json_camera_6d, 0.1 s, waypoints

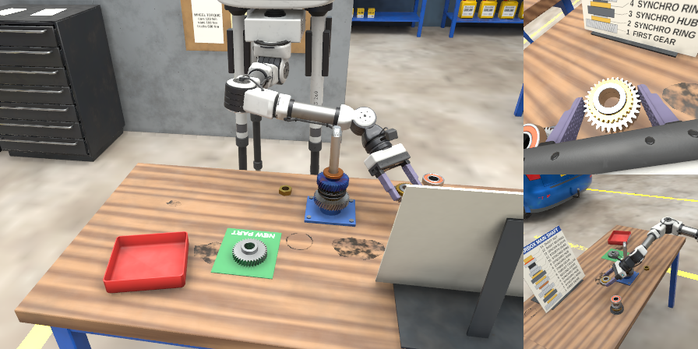R 377 42 1100, 44 85 -31, -85 28 -44, 74. Base. Camera 726, -2 -85 -52
{"arm": {"position": [0.377, 0.042, 1.100], "rotation": [0.286, -0.454, -0.844, -0.852, 0.282, -0.440], "gripper": 0.074}, "base": [0.000, 0.000, 0.000]}

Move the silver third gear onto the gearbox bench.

{"arm": {"position": [0.389, 0.086, 1.130], "rotation": [0.268, -0.446, -0.854, -0.872, 0.265, -0.412], "gripper": 0.064}, "base": [0.000, 0.000, 0.000]}
